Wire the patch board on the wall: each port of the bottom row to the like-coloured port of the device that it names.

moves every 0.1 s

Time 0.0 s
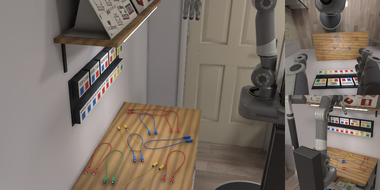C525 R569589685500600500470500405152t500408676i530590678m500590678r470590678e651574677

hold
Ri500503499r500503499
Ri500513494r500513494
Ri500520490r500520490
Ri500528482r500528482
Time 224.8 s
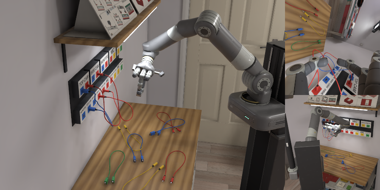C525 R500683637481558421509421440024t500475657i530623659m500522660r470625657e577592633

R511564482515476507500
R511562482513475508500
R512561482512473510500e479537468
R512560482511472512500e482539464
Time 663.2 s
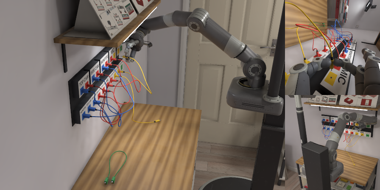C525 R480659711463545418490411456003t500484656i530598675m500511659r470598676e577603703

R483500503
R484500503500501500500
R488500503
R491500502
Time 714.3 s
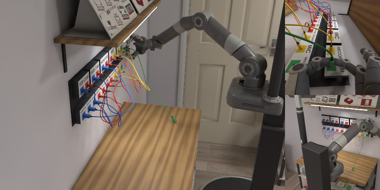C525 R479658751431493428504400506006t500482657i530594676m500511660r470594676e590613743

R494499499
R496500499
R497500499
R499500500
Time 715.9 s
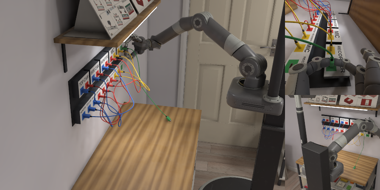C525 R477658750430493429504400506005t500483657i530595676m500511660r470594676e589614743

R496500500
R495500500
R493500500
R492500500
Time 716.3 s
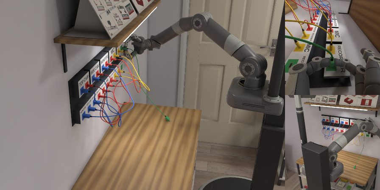C525 R476658750430493429504400506005t500483656i530595676m500511660r470594676e589615743

R492499500
hold
hold
R495500499
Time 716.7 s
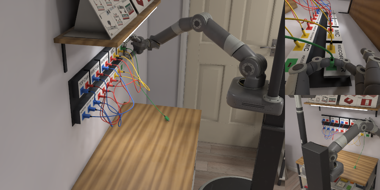C525 R475658751430493429504400506005t500483657i530595676m500511660r470594676e588615743

hold
hold
R495499499
hold
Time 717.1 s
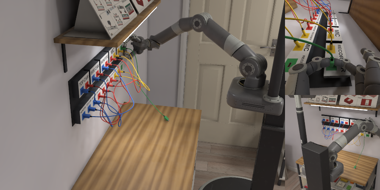C525 R475658751430493429504400506005t500483656i530595676m500511660r470594676e588615743

R494500499
hold
hold
R498500500
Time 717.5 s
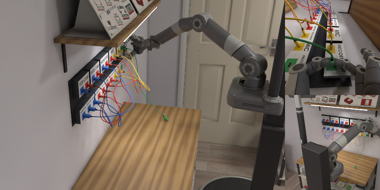C525 R475658751430493429504400506005t500483656i530595676m500511660r470594676e588615743

R502500500
R502500500
Rt500516490i500499500m500472480
Rt500515492m500475483r500499500
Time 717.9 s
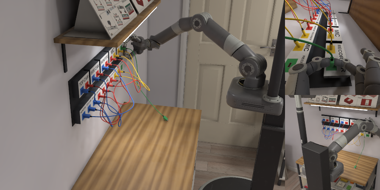C525 R475658751430493429505400506005t500483657i530594676m500511660r470594676e589615743

Rt500515491m500475482
Rt500517490m500472480r500501500
Rr500501500
hold
Rt500513493m500478486
Rt500505498m500492496
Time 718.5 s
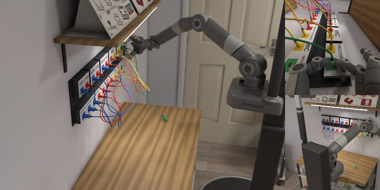C525 R475658751430493429505400506005t500483657i530594676m500511660r470595676e589615743

Rt500499500m500500501
Rt500498500m500502500
Rt500497499m500502499
Rt500496499m500503499
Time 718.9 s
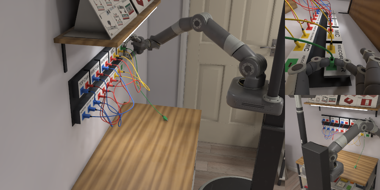C525 R475658751430493429505400506010t500480657i530594676m500514661r470594676e589615743

Rt500490500i500514493m500511499r500515492
Rt500493501i500520489r500520489
Rt500497501m500507500r500523486
Ri500516489r500516489
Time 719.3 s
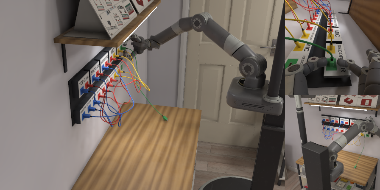C525 R475658751430493429505400506027t500473657i530610668m500523660r470612667e589615743

Ri500512491r500511491
Ri500510492r500507494
Ri500507495
hold
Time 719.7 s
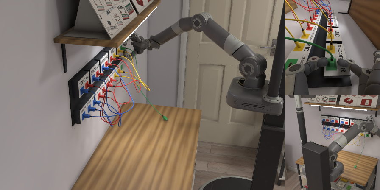C525 R475658751430493429505400506026t500474658i530624658m500523660r470624658e589615743

R501500500
R502500501
R503500503
R507500508e501500502
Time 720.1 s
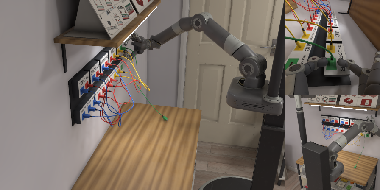C525 R476658751430493429505400506026t500474658i530625657m500523660r470624658e589615744

R513501513
R519501518
R524500523
R528500528
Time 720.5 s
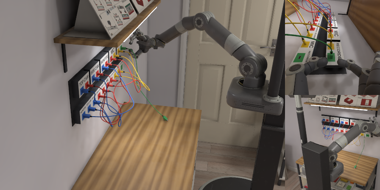C525 R485658760430493429505400506026t500474658i530625657m500523660r470624658e593614747

R532501530
R537502527
R542504521
R548506511
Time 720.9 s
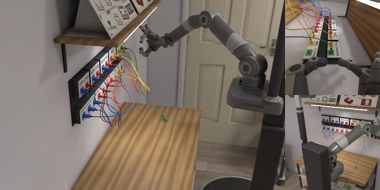C525 R503660771430493429504400506026t500474658i530625657m500523660r470624658e601613754

R552508503e522484504
R549508499e519485501
R540507499
R525505499
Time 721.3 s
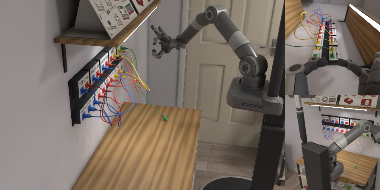C525 R522663771430493429505400506026t500474658i530625657m500523660r470624657e610606755

R513503499
R504501499
hold
hold
